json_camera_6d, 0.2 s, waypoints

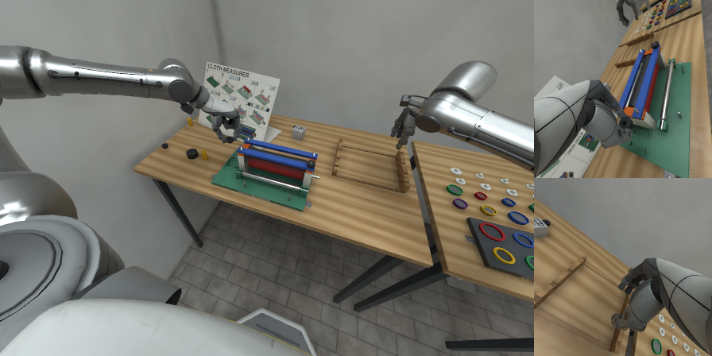R 432 -129 609, 0 68 73, 35 -69 64, 50, tips 13 18 134, 25 84 135, 6 84 135, -11 84 131. L -128 -139 641, 0 67 74, -92 29 -27, 11, tips 15 -30 134, 17 -67 135, 7 -48 68, -11 -47 60. Base. Camera 541, 0 -68 -73
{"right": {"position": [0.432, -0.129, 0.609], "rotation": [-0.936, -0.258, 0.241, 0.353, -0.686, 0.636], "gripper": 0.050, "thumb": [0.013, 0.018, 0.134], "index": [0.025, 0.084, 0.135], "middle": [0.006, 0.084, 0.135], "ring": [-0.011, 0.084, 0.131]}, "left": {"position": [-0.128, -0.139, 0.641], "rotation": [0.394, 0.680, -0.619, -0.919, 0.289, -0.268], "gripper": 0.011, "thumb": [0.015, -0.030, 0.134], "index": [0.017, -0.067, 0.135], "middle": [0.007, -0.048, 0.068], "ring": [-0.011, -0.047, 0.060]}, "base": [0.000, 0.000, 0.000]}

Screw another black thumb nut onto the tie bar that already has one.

{"right": {"position": [0.433, -0.129, 0.609], "rotation": [-0.936, -0.259, 0.239, 0.353, -0.686, 0.636], "gripper": 0.050, "thumb": [0.013, 0.017, 0.134], "index": [0.025, 0.083, 0.135], "middle": [0.006, 0.084, 0.135], "ring": [-0.011, 0.084, 0.131]}, "left": {"position": [-0.096, -0.138, 0.629], "rotation": [0.345, 0.691, -0.635, -0.939, 0.258, -0.229], "gripper": 0.000, "thumb": [0.016, -0.048, 0.129], "index": [0.019, -0.050, 0.130], "middle": [0.007, -0.048, 0.068], "ring": [-0.011, -0.047, 0.060]}, "base": [0.000, 0.000, 0.000]}
